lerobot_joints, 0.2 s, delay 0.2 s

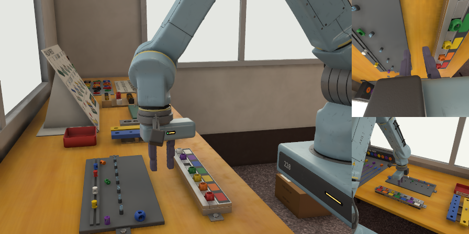R joints -16 37 -16 113 7 38 64, 528 39 58, 0 0 -100, -100 -10 0, 23. Torso joints 450. Base. Camera 626 693 321, -20 -95 -24, -98 21 -1
{"j1.pos": -16.5, "j2.pos": 37.0, "j3.pos": -15.6, "j4.pos": 112.9, "j5.pos": 7.4, "j6.pos": 37.7, "j7.pos": 64.0, "grip.pos": 33, "t1.pos": 450.3, "forward.pos": 0.0, "left.pos": 0.0, "turn_left.pos": 0.0}

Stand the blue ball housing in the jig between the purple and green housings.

{"j1.pos": -24.0, "j2.pos": 42.0, "j3.pos": -15.7, "j4.pos": 102.4, "j5.pos": 5.6, "j6.pos": 44.3, "j7.pos": 68.7, "grip.pos": 33, "t1.pos": 450.2, "forward.pos": 0.0, "left.pos": -0.1, "turn_left.pos": 0.0}
